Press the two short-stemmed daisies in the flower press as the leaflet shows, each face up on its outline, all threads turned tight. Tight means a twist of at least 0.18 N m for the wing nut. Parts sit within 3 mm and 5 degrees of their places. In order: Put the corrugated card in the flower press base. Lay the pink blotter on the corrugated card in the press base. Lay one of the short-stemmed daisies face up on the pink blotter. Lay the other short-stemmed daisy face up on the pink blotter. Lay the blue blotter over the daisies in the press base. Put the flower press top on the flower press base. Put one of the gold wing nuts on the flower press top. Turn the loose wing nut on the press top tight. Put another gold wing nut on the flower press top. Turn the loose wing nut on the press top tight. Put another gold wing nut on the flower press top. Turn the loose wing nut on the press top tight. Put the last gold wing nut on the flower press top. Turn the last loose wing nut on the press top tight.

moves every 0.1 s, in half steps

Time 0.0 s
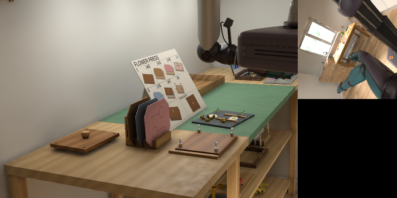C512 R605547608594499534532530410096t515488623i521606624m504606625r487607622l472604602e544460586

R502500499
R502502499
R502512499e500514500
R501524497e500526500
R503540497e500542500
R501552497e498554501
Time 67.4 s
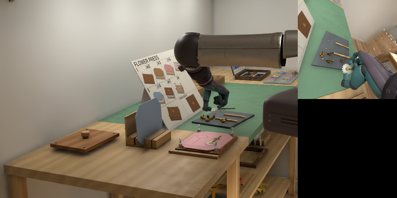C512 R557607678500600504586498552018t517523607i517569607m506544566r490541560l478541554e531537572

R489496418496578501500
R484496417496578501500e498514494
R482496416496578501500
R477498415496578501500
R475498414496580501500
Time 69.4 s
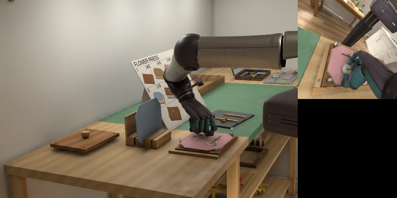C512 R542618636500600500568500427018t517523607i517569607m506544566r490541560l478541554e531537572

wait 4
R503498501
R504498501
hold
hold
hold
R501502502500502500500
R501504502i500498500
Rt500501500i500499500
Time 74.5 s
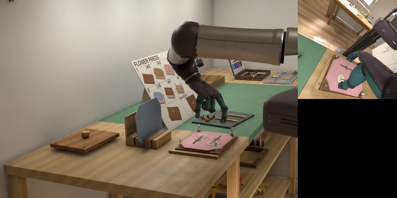C512 R551602639500600503585501448081t515498624i523595626m506595625r490540566l478539560e529528565

R568500529506424494500t500505500i500497500m500495500
R560500531508422493500t500505500i500497500m500495500
R550500532508422493500t500505500i500497500m500495500
R540500533508424493500t500505500i500497500m500495500e491510446
R531500532508424493500t500505500i500497500m500495500
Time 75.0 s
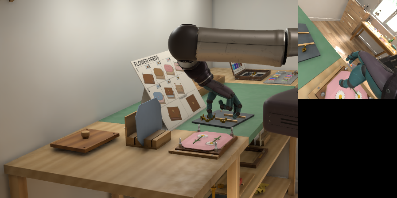C512 R561602646501600508600499499067t515507624i523590626m506587625r490540566l478539560e526529554

R522498531508424493500t500504500i500497500m500495500
R513498527509422495500t500504500i500497500m500495500
R503496524507422496500t500504500i500497500m500495500
R495498518507422496500t500504500i500497500m500495500e502464461
R488496514509424495500t500504500i500497500m500495500e505452471
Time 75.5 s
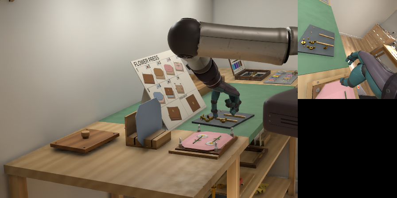C512 R563602651499599513585495552054t515513624i523585626m506579626r490540566l478539560e526525546

R481498506509424495500t500504500i500497500m500495500e510434480
R475496500509424495500t500504500i500497500m500495500
R470498491507424496500t500504500i500496500m500495500
R467498483507424496500t500504500i500496500m500495500
R464498474507424496500t500504500i500496500m500495500
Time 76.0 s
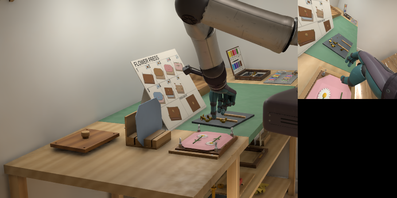C512 R557602650494599515546489588042t515518624i523580626m506571626r490540566l478539560e531504547

R459496465509424495500t500504500i500495500m500495500e613332611
R454492456510424497500t500504500i500495500m500495500e615366604
R450492447510422497500t500504500i500494500m500495500e603404587
R450492436508422498500t500504500i500494500m500495500e585432570
R452496427506422498500t500504500i500494500m500494500e567454554
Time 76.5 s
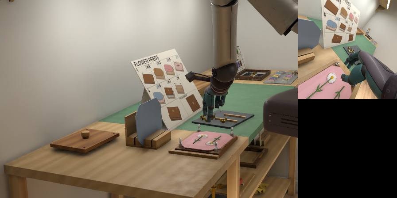C512 R547601640490598517493482598028t515524624i523571626m506563626r490540566l478539560e552477567

R459498417506424498500t500504500i500494500m500494500e553468540
R462502407506424498500t500505500i500493500m500494500e539480532
R470506398505424496500t500505500i500493500m500494500e529488524
R476508390503422497500t500505500i500493500m500494500e519494519
R484512383503422497500t500505500i500493500m500494500
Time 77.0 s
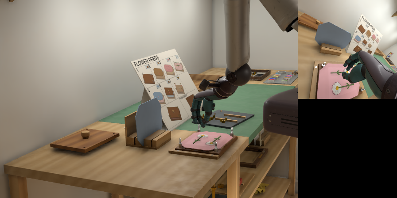C512 R539601620484598514442479579011t516531625i523561626m506554626r490540566l478539560e560472572

R489518380503424497500t499505500i500493500
R497526384503430497500t499505500i500493500
R502534394503438497500t500505500i500493499
R506544420501454497500t500505500
R506548448501470497500t500506500
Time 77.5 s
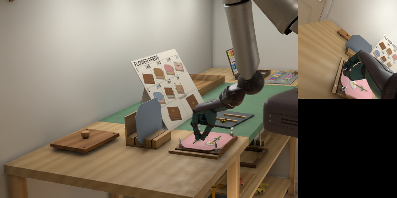C512 R538607599481598510413479545000t515539625i523551625m506551626r490540566l478539560e557476575

R504546473t500503500
R503536489t500505498i500497499m500497498r500500499l501500499
R503526497t501506498i499496499r500500497l501500497
hold
R504508501t500503498i499498499m500498499r500500497l501500497
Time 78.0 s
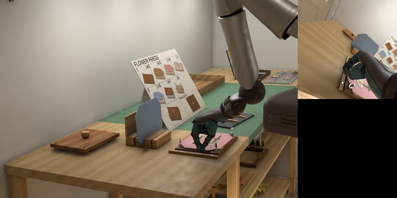C512 R538613597481598509412479542000t515541624i523550625m506550625r490540563l479539557e551484578

Rr500501497l500501498
Rt500504498
Rt501504499l500501499
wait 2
R503504501t500504499i500498500
R503508503
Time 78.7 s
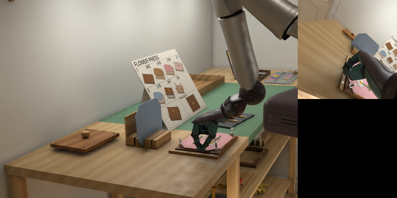C512 R538614597481598509412479542000t515541624i524550625m506550625r490541561l479540555e551485579

R504512505
R506510506
R507506508
R507504508
R507502508
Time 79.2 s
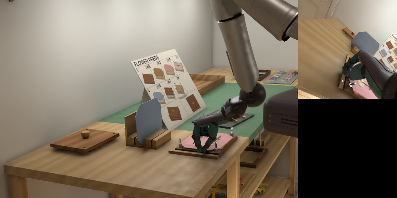C512 R538616598481598509412479542000t515541624i524550625m506550625r490541561l479540555e550487581

hold
hold
R503498501
hold
hold
hold
R504500501
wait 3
R503500503
